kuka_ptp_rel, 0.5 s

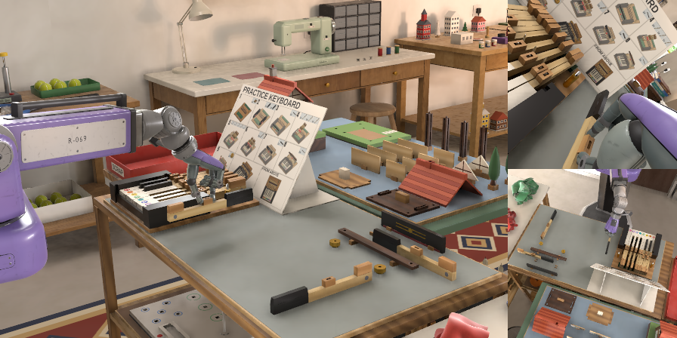R joints -26 83 9 -19 -54 21, 586 216 98, -4 -15 -99, 99 15 -7, 6, tips 15 27 121, 16 63 122, 7 33 76, -8 29 69, -16 30 59. Torso joints 687. Base. Camera -21 -1326 714, 41 86 -31, 90 -44 -4

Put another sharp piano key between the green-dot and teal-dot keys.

PTP_REL {A1 0.03, A2 8.17, A3 -3.0, A4 1.59, A5 -7.76, A6 -3.02}
GRIP(0.0)
SET_middle({middle_x 0.0, middle_y -0.4, middle_z -2.6})
SET_ring({ring_x 0.1, ring_y -0.2, ring_z -2.5})
SET_little({little_x -0.3, little_y 0.7, little_z -1.5})
